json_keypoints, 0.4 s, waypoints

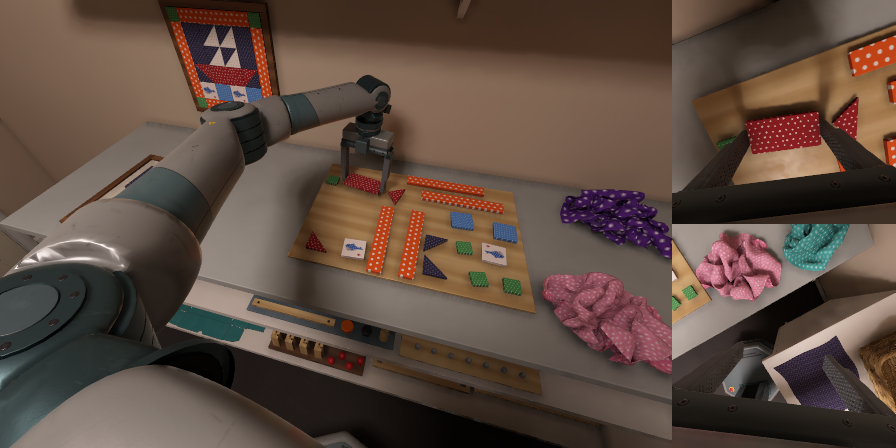R 452 -366 274, 0 0 -100, -32 -95 0, 128. L 748 366 30, 0 0 -100, 13 -99 0, 110. Base. Head 34 47. Camera 122 44 587, 57 38 -73, 56 -83 0
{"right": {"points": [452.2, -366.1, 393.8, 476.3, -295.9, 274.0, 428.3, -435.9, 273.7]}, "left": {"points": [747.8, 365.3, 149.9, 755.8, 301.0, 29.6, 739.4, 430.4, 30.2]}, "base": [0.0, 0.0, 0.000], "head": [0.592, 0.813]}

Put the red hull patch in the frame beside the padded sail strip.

{"right": {"points": [451.6, -366.2, 393.9, 475.9, -296.1, 274.1, 427.9, -436.1, 273.8]}, "left": {"points": [690.7, 431.5, 188.5, 698.9, 371.0, 68.3, 681.2, 492.4, 68.6]}}
